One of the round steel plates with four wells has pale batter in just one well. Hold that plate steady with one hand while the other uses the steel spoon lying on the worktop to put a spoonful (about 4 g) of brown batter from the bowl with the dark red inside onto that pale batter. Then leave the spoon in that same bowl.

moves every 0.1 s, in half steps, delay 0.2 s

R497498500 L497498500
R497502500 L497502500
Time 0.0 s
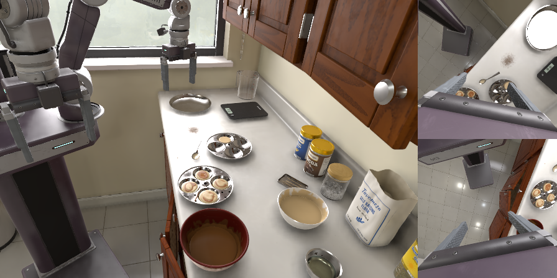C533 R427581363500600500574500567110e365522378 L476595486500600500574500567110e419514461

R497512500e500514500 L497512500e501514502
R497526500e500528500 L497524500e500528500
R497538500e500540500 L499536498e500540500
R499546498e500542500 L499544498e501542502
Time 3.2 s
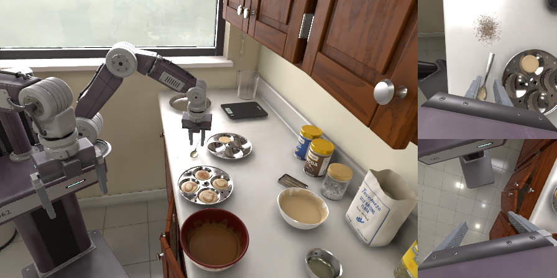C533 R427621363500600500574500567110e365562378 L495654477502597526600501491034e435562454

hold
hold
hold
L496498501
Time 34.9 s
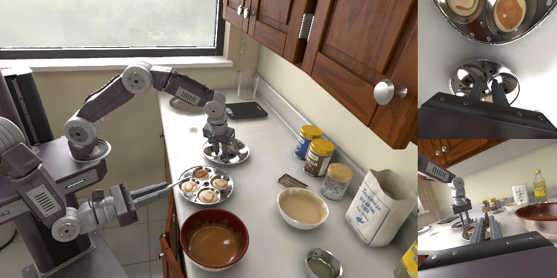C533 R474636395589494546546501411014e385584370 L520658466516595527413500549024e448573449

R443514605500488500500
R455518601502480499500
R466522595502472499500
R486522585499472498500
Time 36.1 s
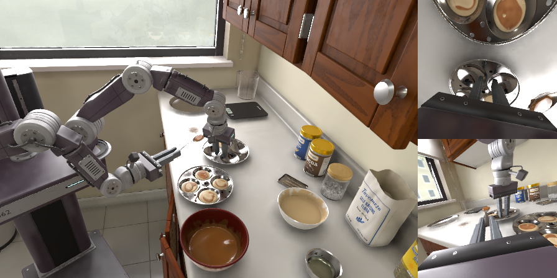C533 R480644453574497567567501426014e391594399 L520658466516595527413501549024e448573449

R575494561495504506500
R545496537497504510500
R520498517502506513500
R502500509519510526500
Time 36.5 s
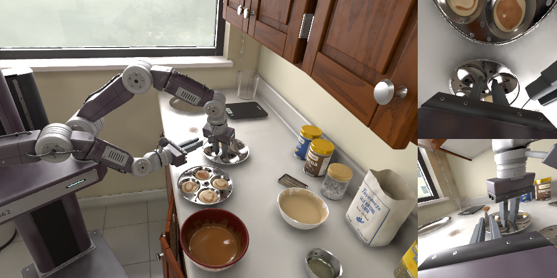C533 R499644469575504566566502425014e394610407 L520658466516595527413500549024e448572449

R492504509533512538500
R488504511538512544500
R488502511542512546500
R492498509545514547500
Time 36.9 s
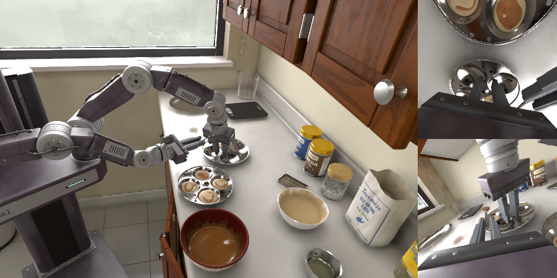C533 R499645472577510562558528424014e393610410 L520658466516595527413501549024e448573449

R493496508545514547500
R495494506546514545500
R495490504547514543500
R498490501547512540500
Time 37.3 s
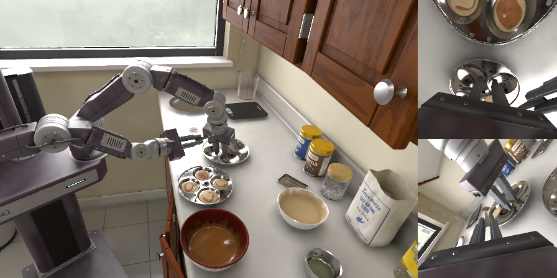C533 R498645474579517559534568435014e391605413 L520658466516595527413501549024e448573449

R500492500546512538500
R500492497543512535500
R500492497543512531500
R500494497535508524500
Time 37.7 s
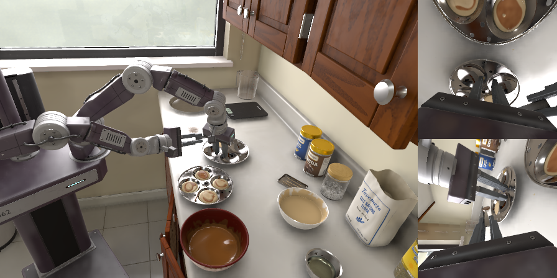C533 R498644474579520558508590458014e391603413 L520658466516595527413501549024e448573449

R499496498525506516500
hold
R497498500504500502500
hold
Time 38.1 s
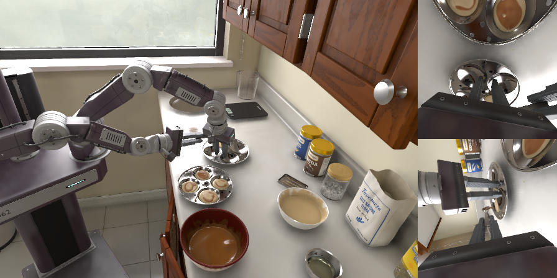C533 R499643474579520558488598484014e391603413 L520658466516595527413501549024e448573449

R499498498500500500500
hold
hold
hold
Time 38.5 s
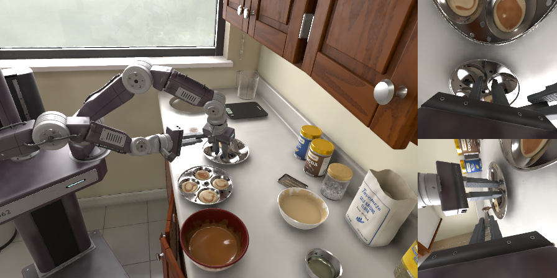C533 R499643474579520558487598484014e391603413 L520658466516595527413501549024e448573449

hold
hold
hold
hold
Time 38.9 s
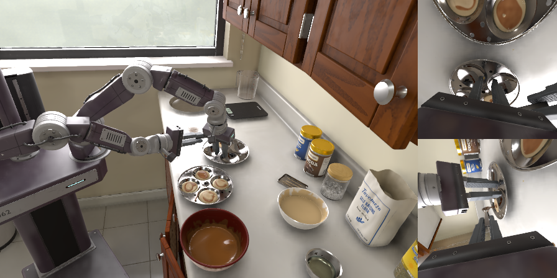C533 R499643474579520558487598484014e391603413 L520658466516595527413501549024e448573449

hold
hold
hold
hold
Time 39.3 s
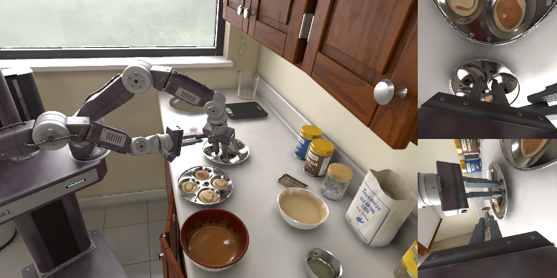C533 R499643474579520558487598484014e391603413 L520658466516595527413501549024e448573449

hold
hold
hold
R496498501488498491500
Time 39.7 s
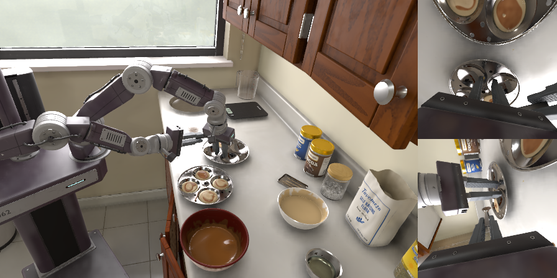C533 R499643474579520558487598484014e391603413 L520658466516595527413501549024e448573449

R497498502477494482500
R497500502464492472500
R496502501454488465500
R494500499446486458500
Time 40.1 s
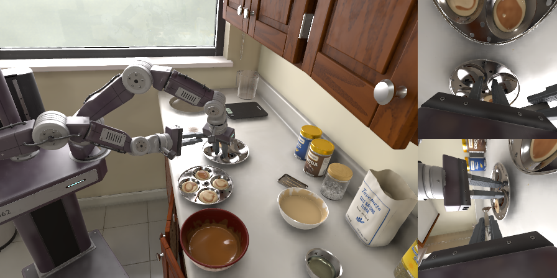C533 R499643474579520558496596472014e391603413 L520658466516595527413501549024e448573449

R496500498441486451500
R498500494441484447500
R501498492443482443500
R506492488443482440500
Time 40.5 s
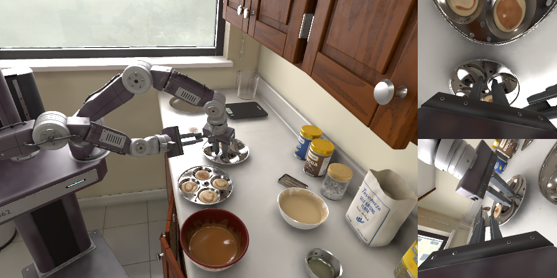C533 R498643474579518558525578442014e391603413 L520658466516595527413501549024e448573449

R508488487446484441500
R509484486451486444500
R504486482460488453500
R478492467477492472500
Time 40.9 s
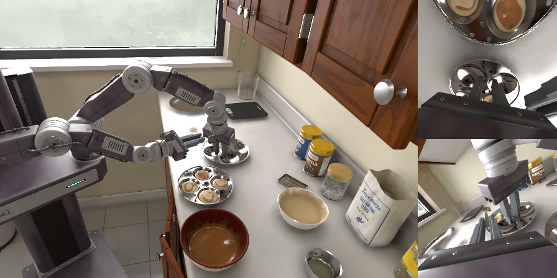C533 R500642472578510562557530424014e392607411 L520658466516595527413501549024e448572449

R448498447491498492500
R422500429495500504500
R403502413495500506500
R394502404495500506500
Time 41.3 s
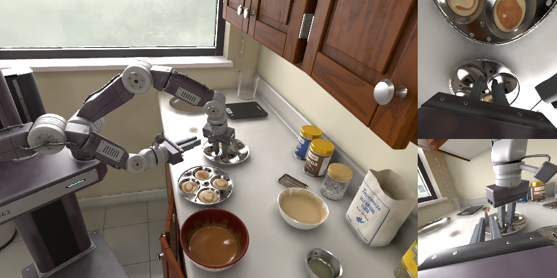C533 R494641463576506564565501424014e392601406 L520658466516595527413500549024e448572449

R396500403496502508500
R403500403494504509500
R432498401493510510500
R466496401494516512500
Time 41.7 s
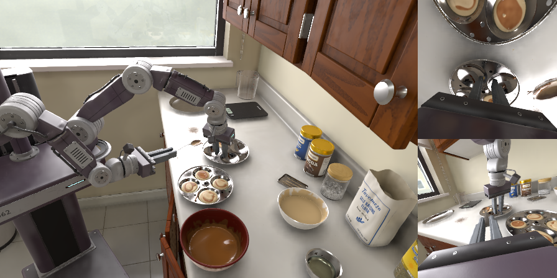C533 R472641442577512562563501422014e385582396 L520658466516595527413500549024e448573449

R495492399494522512500
R511488397494526512500
R521474397494530512500
R528456400494534512500
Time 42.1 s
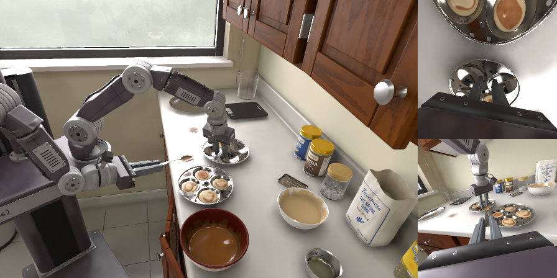C533 R466640421583521552553501415014e378571387 L520658466516595527413501549024e448573449

R535448399494534512500
R540452393497530512500
R544462372498524511500 L497492500
R548474350497518510500 L496480498
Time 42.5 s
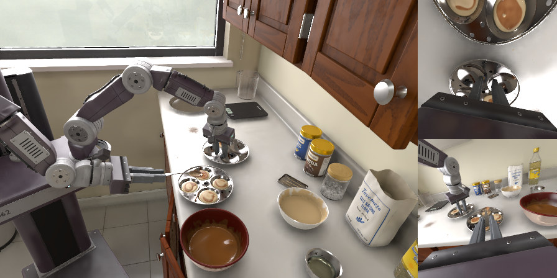C533 R473631399590531531533500406014e369564383 L520658466516595527413501549024e448573449

R546482341498514507500 L496460495
R543484343498512507500 L494440492500500500508
R531484375498508507500 L492432493
R517486415497506510500 L491432494500500500516
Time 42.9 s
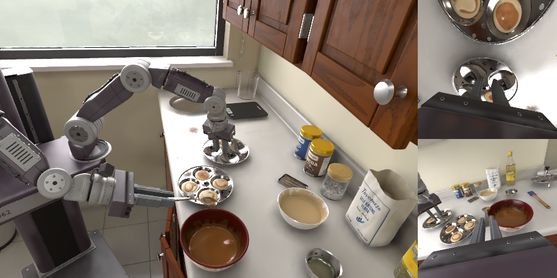C533 R482627373590537522523501403014e369566374 L520654465516595527413500549024e447571449

R506500458496504518500 L492442496
R500516487493502528500 L495458496
R501532502494502532500 L496476498
R503542500494502532500
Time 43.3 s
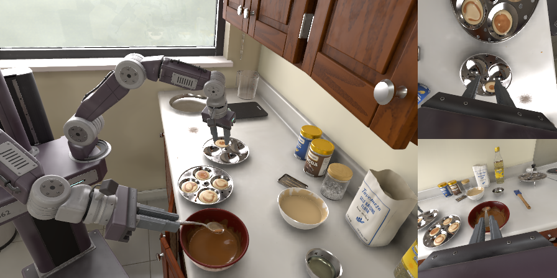C533 R487626353586548517519501402014e373571366 L518639464516595527413501549040e444568448

R499542498494500525500
R494534499495500514500
R492528499498502507500
R492524499 L496496501
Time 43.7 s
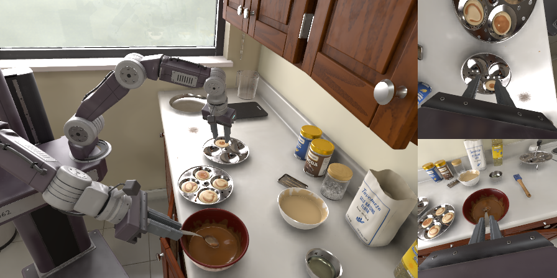C533 R487634353575564515519500402014e378577366 L518638463516595527413500549040e444568448

R493520500500500503500
R493516500
R494510499
hold
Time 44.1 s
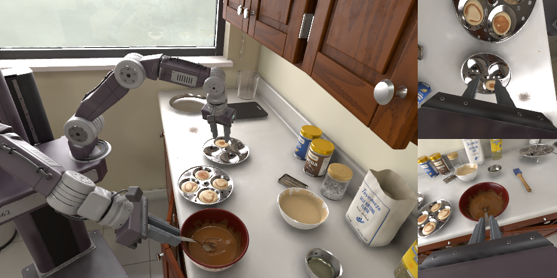C533 R487639353573567513518500402014e379578366 L518637463516595527413500549040e444568448

R494502499500500503500 L497498500
hold
hold
R497498500500500500500
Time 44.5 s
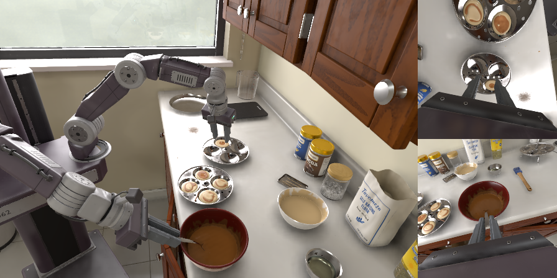C533 R486640353572568513518500402014e379578366 L518638463516595527413500549040e444568448

hold
hold
hold
hold
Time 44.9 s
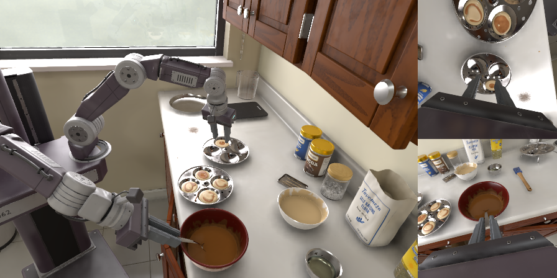C533 R486640353572568513518500402014e379578366 L518638463516595527413500549040e444568448

hold
hold
hold
hold
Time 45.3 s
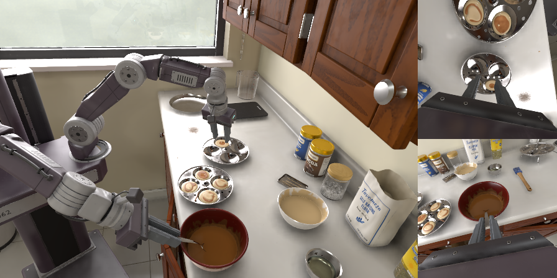C533 R486640353572568513518500402014e379578366 L518638463516595527413500549040e444568448

R497498500500500500523
hold
hold
hold
